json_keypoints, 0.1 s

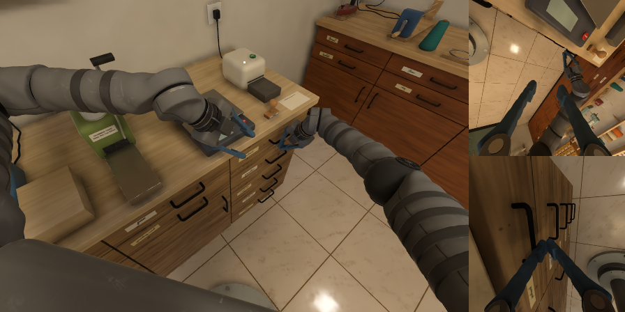R 737 -42 729, 26 35 -90, -44 -78 -43, 0. L 471 85 997, 38 -46 -80, 82 -22 52, 47. Camera 94 18 1421, 61 15 -78, 24 -97 0
{"right": {"points": [706.1, -84.0, 837.1, 741.9, -34.3, 733.4, 733.0, -50.0, 724.7]}, "left": {"points": [425.4, 140.6, 1093.5, 499.0, 78.0, 1014.9, 443.8, 92.7, 980.0]}}

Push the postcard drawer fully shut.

{"right": {"points": [689.6, -105.8, 840.8, 734.3, -40.3, 745.9, 707.9, -87.5, 719.8]}, "left": {"points": [425.4, 140.7, 1093.5, 499.1, 78.1, 1014.9, 443.8, 92.8, 979.9]}}
